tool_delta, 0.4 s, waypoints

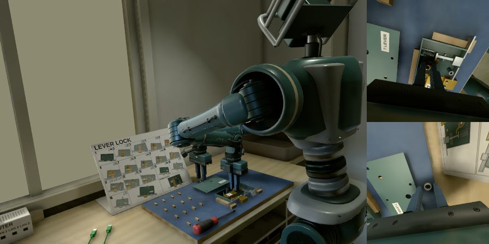R 52 509 1220, 0 100 0, -64 0 77, 27. L 186 505 1080, 1 100 0, 66 0 -75, 12. Base. Camera 550, -1 19 98, 100 7 0

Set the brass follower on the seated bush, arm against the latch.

R500500509500500500500 L500500500500500500496 B500500500
